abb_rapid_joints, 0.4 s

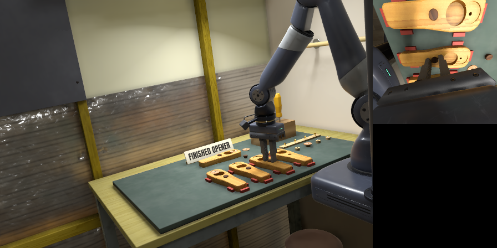R joints -29 26 114 0 39 103, 345 156 50, 0 0 -100, 96 27 0, 21. Torso joints 519. Base. Camera -534 847 437, 89 -41 -20, -44 -88 -15
MoveAbsJ [-28.7,26.4,114.5,-0.3,38.9,103.4], vmax, fine, tool0;
g_MoveTo 21.1;
Set_torso [518.8];
Set_base [0.0,0.0,0.0];

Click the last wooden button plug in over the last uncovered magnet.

MoveAbsJ [-28.5,26.2,114.1,-0.3,39.6,102.4], vmax, fine, tool0;
g_MoveTo 25.0;
